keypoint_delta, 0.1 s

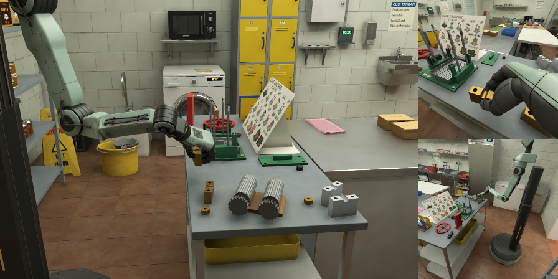R -45 509 1277, -12 84 53, 98 0 22, 18, tips 20 36 148, 27 74 150, 5 74 149, -16 73 145. Base. Camera 1460, 0 33 94, 100 0 0

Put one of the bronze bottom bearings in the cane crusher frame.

R481473527531500510504500497t502524492i500485495m501493497r500497500 B500500500
